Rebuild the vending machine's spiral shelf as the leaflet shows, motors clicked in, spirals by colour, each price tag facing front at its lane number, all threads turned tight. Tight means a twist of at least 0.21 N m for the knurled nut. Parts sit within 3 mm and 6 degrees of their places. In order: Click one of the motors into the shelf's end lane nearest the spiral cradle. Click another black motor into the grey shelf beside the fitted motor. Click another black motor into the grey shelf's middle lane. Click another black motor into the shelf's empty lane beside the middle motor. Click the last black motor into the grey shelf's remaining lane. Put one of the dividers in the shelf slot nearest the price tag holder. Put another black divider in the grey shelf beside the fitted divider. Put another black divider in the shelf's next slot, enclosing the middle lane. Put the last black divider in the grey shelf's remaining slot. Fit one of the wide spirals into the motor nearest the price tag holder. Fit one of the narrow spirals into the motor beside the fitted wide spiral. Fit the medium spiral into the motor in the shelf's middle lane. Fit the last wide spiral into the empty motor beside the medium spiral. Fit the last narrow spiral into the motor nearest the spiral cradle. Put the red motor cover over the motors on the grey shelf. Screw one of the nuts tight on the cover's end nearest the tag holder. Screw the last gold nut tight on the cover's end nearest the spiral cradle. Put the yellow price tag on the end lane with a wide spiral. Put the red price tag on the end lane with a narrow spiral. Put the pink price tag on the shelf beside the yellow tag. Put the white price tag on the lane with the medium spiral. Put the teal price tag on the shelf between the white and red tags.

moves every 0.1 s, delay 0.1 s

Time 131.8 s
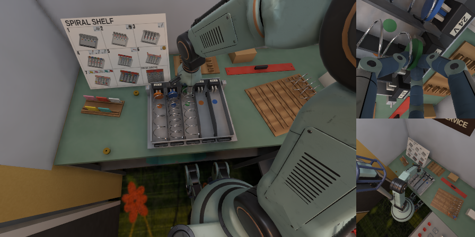C565 R512624348499597523491477597003t500487646i505506644m494506644e544510272

hold
R501508501500499501500
R502516503500498502500
R501517503
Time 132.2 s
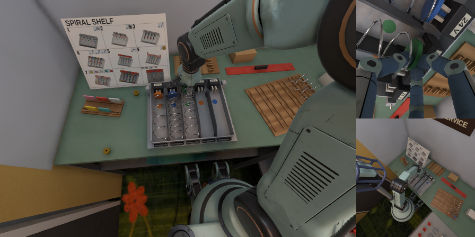C565 R512625348498597523491477597003t500487646i505506644m494506644e544510273

R500514501
R499512500
R500511501
R500508502
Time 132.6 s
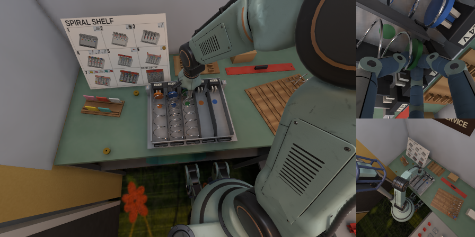C565 R512632349496597523490477597003t500487646i505506644m494506644e542513278

R500505502
hold
R500501501
R500501501499500500500
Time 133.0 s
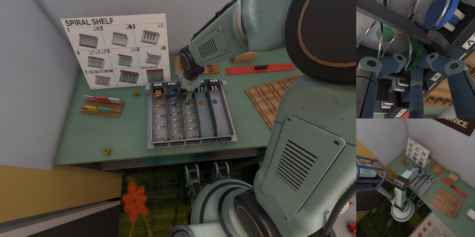C565 R513634350496597523490477597003t500487646i505506644m494505644e542514279

Ri485489489m515490489
hold
Rt500513494i489491492m512492492
R499501501t500504498i496497498m504497498
R499501502t500499500i501500500m499500500
Rt500497500i503502500m497502500
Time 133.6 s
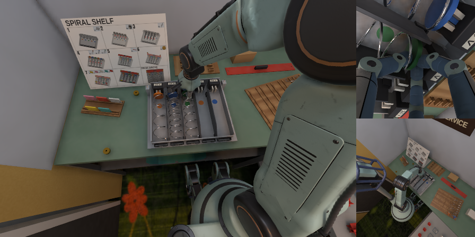C565 R512634350496597522490477597004t500485646i506505644m494505644e542514279

Rt500496499i504503500m496503500
Rt500495499i508504501m491505501
Rt500495500i511505503m489505503
Rt500497500i512504503m488505503
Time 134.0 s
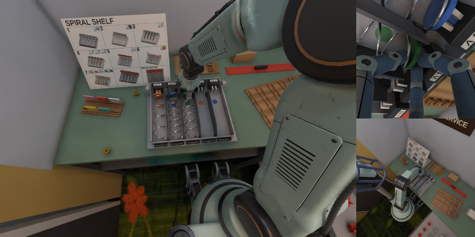C565 R512634350496597522490477597013t500481646i509507644m491507643e542514279

Rt500501501i506502502m492503503
Ri501500501
hold
Rm499501501
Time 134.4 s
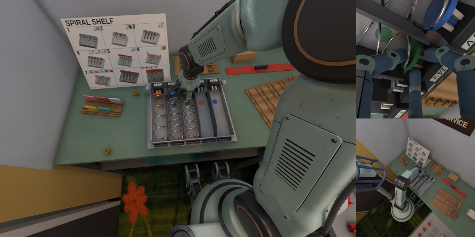C565 R512635350496597522490477597027t500480647i518511647m480511647e542514279

Rm500501501
hold
Rm501501500
hold
Rm502501500
Rm502501500
hold
Rm502501499
R500500500
R500497497m502501499
R501493494
R501491492m501500500
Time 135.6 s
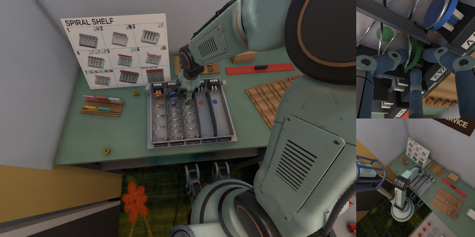C565 R512634349496597522490477597025t500480647i518510647m483511646e542514279

R501492492m500499500
R500496495
hold
R500499500
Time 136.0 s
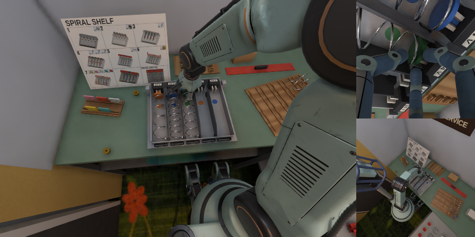C565 R513631347496597522490477597025t500480647i518510647m483511646e543512275

hold
R500498500
R500489500
R503479500
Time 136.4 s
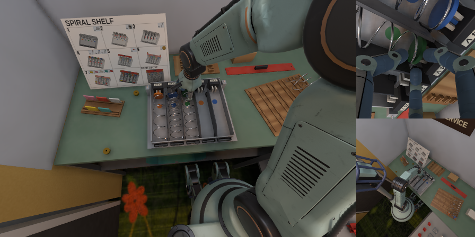C565 R513630347496597522490477597025t500480647i518510647m483510646e544511275

R517472497500504500500
R534471496501509500500t500496500i503502500m497502500
R549480494501519500500
R559490492501529499500m497501500
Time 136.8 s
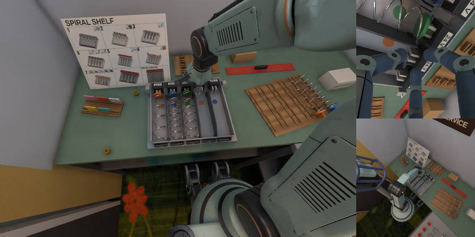C565 R523619346498597524500476597028t500478647i519511647m481511646e548507267

R564497491502536499500
R564500491502539498500
R565500492501541498500
R564500493501542497500
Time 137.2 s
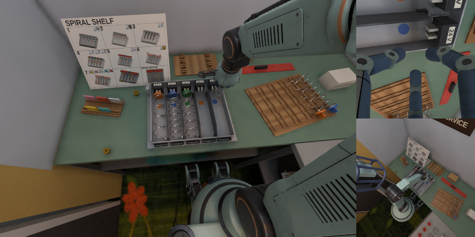C565 R554617342513597523555474579032t500476647i521512647m479512646e553505259

R565501492501542497500
R564501492501542497500
R565500493501542496500
R565500494500542496500
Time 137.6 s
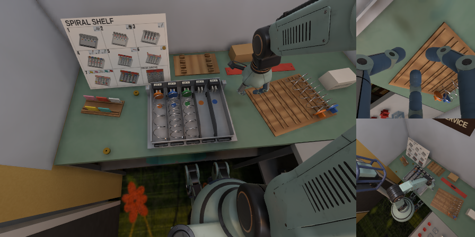C565 R579617338525596513588472538032t500476647i521512647m479512646e554505261

R565501493499541496500
R566501493499542496500
R566500493499542496500
R567501493499542496500
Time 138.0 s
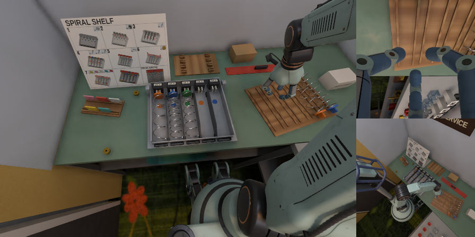C565 R611617334530595491591468473032t500476647i521512647m479512646e563510273

R567501493498541496500
R567501493498541497500
R567502493498541497500
R568503493498539497500
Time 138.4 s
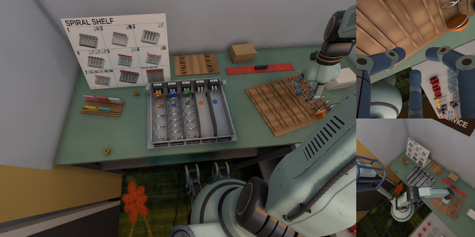C565 R636617331523594474564465431032t500476647i521512647m479512646e574517283

R565508493498530498500
R558514493498520499500
R539521495499511499500
R519523498
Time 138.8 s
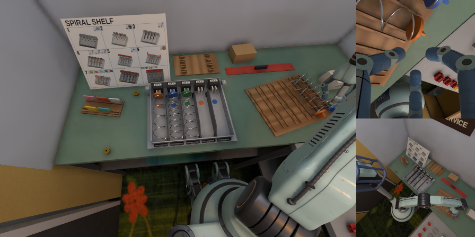C565 R662621328512593464531463413032t500476647i521512647m479512646e594532292

R505515499
R500505500500500499500
hold
hold
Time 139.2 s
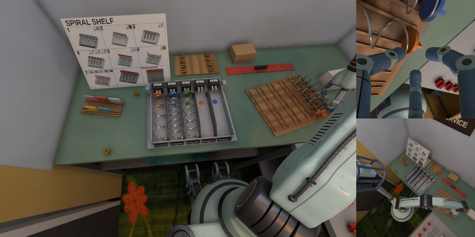C565 R664626328512593464530462412032t500476647i521512647m479512646e599537294

R500509500
R500517499500499499500
R501518497
R501514494
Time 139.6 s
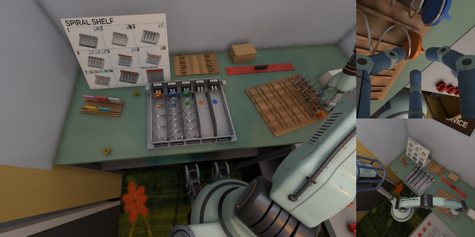C565 R664631327513592464530462413032t500476647i521512647m479512646e599538294

R503512492
R503510491
R502506494
hold
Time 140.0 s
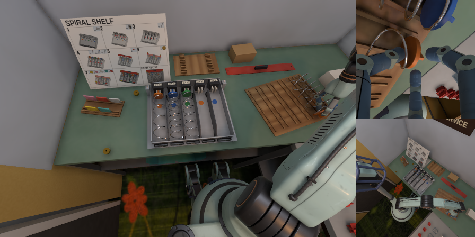C565 R665636324513592464530462413032t500476647i521512647m479512646e600539294

hold
Rt500506499i495497499m504498500
hold
Rt500506500i495497500m504498500
Rt500504500i496498500m504498500
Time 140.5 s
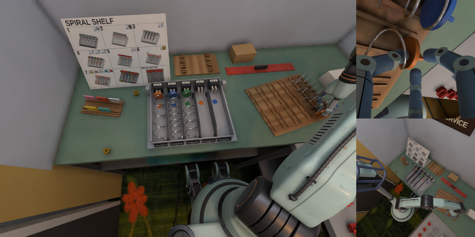C565 R665636324513592464530462413022t500481646i516510646m483510647e600538294

Rt500504500i496498500m504498500
Rt500505500i496497500m504498500
Rt500501500i496497500m504497500
Rt500499500i501500500m504497500
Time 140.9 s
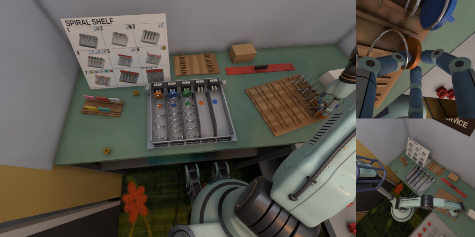C565 R665636324513592464530462413015t500485647i513508647m486508647e600538294

Rt500505497i495497497m505497497
Rt500513494i487492492m511493493
Rt500519491i480488487m517490488
Rt500517491i482488487m517489487
